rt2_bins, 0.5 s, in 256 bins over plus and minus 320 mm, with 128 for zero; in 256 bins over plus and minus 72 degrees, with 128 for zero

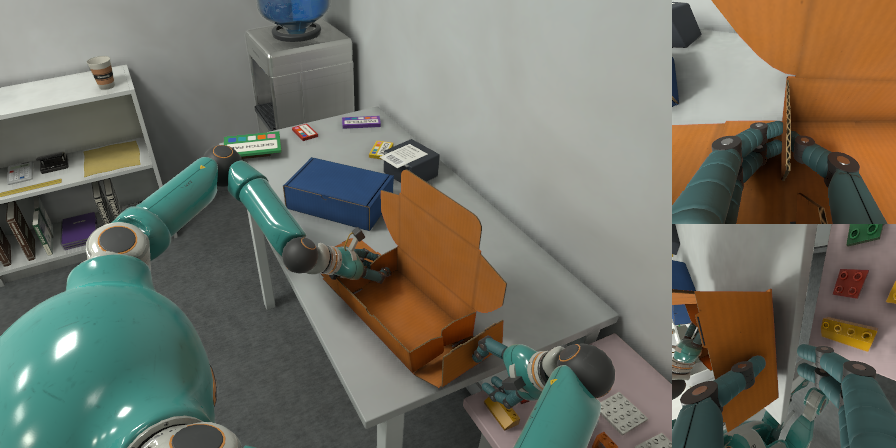R 603 -223 61, -3 65 -76, 7 -75 -65, 34, tips 0 -29 145, 12 22 146, -12 22 146. L 613 129 25, 83 -2 -55, -1 -100 3, 0, tips 0 8 145, 12 -7 146, -12 -7 146. Base. Camera 119 -612 855, 36 70 -62, 87 -49 -4

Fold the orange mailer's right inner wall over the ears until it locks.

0 127 152 140 120 110 128 149 128 125 128 128 130 128 128 131 128 128 128 128 128 128 128 255 128 128 128 128 128 128 128 128 128 128 128 128
